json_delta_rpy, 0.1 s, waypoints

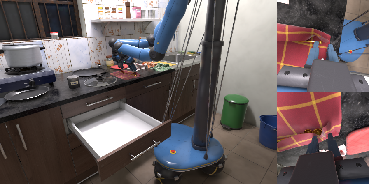R 587 -181 853, -13 -28 -95, 82 -57 6, 26. L 433 -64 866, -32 -46 -83, -83 56 0, 22. Base. Camera 61 1174 1182, 25 -90 -37, -97 -25 -4

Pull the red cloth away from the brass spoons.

{"right": {"position": {"x": -0.9, "y": -1.2, "z": -15.2}, "rotation": {"roll": 3.4, "pitch": 0.3, "yaw": 0.2}}, "left": {"position": {"x": 0.1, "y": 0.2, "z": -0.1}}, "base": {"forward": 0.2, "left": 0.1, "turn_left": 0.0}}
